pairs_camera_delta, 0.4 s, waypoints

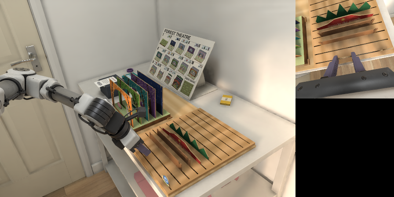R -16 166 758, 51 58 64, 50 40 -77, 38. Base. Camera 591, -9 -86 -50

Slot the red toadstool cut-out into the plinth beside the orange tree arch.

position x=-80 y=-74 z=+113 rotation rx=+2.7 ry=-1.0 rz=+1.2 grip=-38 | base forward=+0 left=+0 turn_left=+0.0
